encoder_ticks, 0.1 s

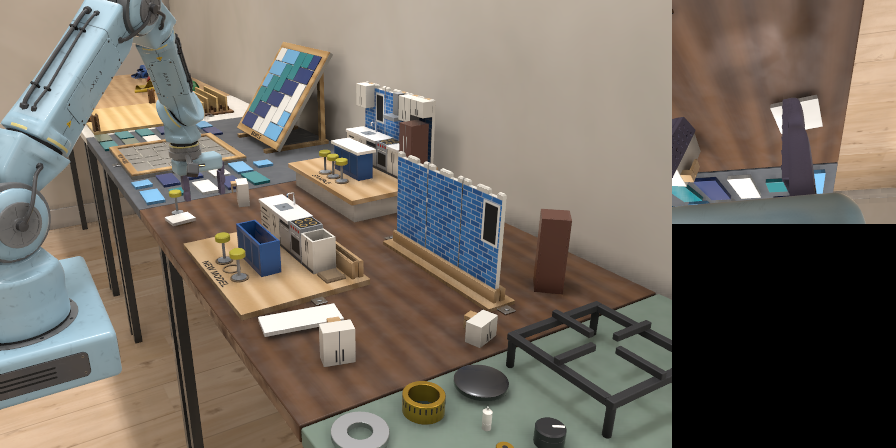R joints -28 41 21 104 -33 45 -46, 435 345 93, -1 0 -100, -100 -9 1, 71. Torso joints 583. Base. Camera 88 -997 568, 44 82 -38, 88 -48 -2
1730,2518,2285,3233,1672,2560,1523,71,583,0,0,2048

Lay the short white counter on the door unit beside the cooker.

1659,2554,2276,3210,1663,2545,1577,71,583,0,0,2048
